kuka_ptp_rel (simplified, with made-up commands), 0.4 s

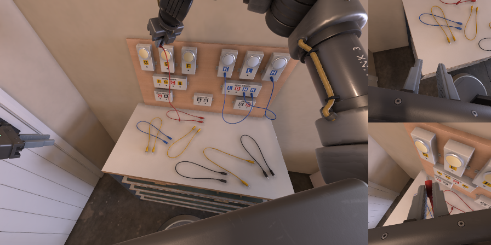R joints 116 12 -99 72 -61 -5 133, 737 -54 524, 66 25 -71, 35 -94 0, 11. L joints 40 77 -25 118 -67 7 79, 488 390 337, 44 -50 -74, -75 -67 0, 25. Torso joints 875. Base. Head -13 50. Camera 125 -17 746, 63 -14 -77, -22 -98 0

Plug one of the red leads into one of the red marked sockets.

R: PTP_REL {A1 7.84, A2 -6.03, A3 -1.36, A4 -17.26, A5 -3.24, A6 13.34, A7 -9.23}
R: GRIP(0.4)
L: PTP_REL {A1 -0.10, A2 -0.03, A3 -0.04, A4 -0.11, A5 0.08, A6 -0.03, A7 -0.13}
